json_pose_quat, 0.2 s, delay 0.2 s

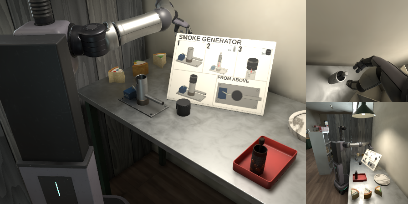R 560 -468 1032, 3 1 -100, 7 -100 -1, 31, tips 13 17 104, 20 61 105, 5 61 105, -9 34 55. Base. Camera -921 -470 1563, 85 10 -52, 9 -100 -5
{"arm": {"position": [0.560, -0.468, 1.032], "rotation": [0.005, -0.999, -0.035, -0.015], "gripper": 0.031, "thumb": [0.013, 0.017, 0.104], "index": [0.020, 0.061, 0.105], "middle": [0.005, 0.061, 0.105], "ring": [-0.009, 0.034, 0.055]}, "base": [0.000, 0.000, 0.000]}

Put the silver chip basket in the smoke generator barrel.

{"arm": {"position": [0.566, -0.483, 1.027], "rotation": [0.000, -1.000, -0.026, -0.001], "index": [0.020, 0.062, 0.105]}}
